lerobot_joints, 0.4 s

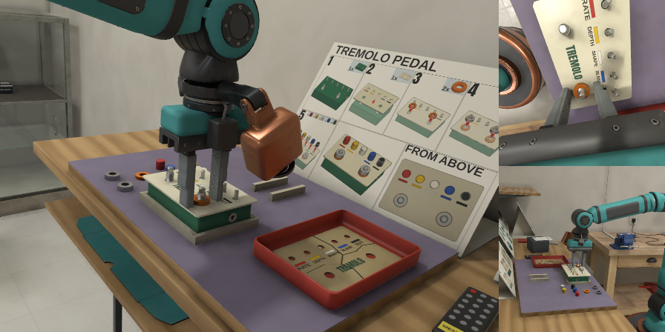R joints -11 -4 108 0 76 92, 599 102 70, 0 0 -100, 99 15 0, 36. Camera 354 -377 312, 52 78 -34, 85 -52 11
{"j1.pos": -10.8, "j2.pos": -4.0, "j3.pos": 108.2, "j4.pos": 0.0, "j5.pos": 75.7, "j6.pos": 92.3, "grip.pos": 33}

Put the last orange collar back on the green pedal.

{"j1.pos": -13.3, "j2.pos": -4.1, "j3.pos": 105.9, "j4.pos": -0.1, "j5.pos": 78.2, "j6.pos": 94.8, "grip.pos": 33}
